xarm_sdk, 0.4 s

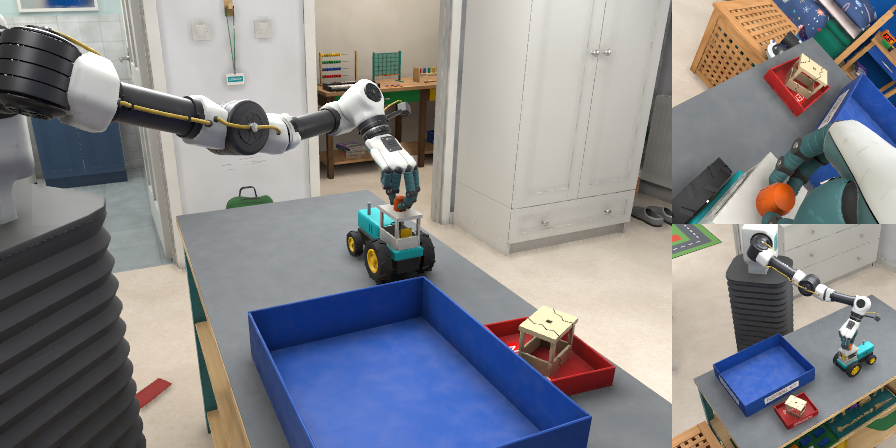R 551 -518 172, 0 0 -100, -51 -86 0, 19, tips 15 30 124, 23 65 125, 6 63 124, -10 43 56, -22 41 51. Base. Camera -516 -861 561, 85 39 -37, 41 -91 -2
arm.set_servo_cartesian([551.4, -518.0, 172.0, 179.8, -0.1, -30.5])
arm.set_gripper_position(170)
arm.move_thumb(14.9, 30.0, 123.9)
arm.move_index(23.4, 65.0, 125.2)
arm.move_middle(5.7, 63.4, 124.1)
arm.move_ring(-10.1, 43.3, 55.7)
arm.move_little(-21.8, 41.5, 51.0)
base.move(0.0, 0.0, 0.0)

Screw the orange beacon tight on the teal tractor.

arm.set_servo_cartesian([551.3, -518.2, 174.7, 179.8, 0.0, -30.5])
arm.set_gripper_position(154)
arm.move_thumb(15.0, 29.0, 124.0)
arm.move_index(23.1, 66.0, 125.0)
arm.move_middle(5.8, 64.6, 124.4)
arm.move_ring(-10.2, 43.6, 55.4)
arm.move_little(-21.3, 41.1, 51.3)
base.move(0.1, -0.1, 0.0)
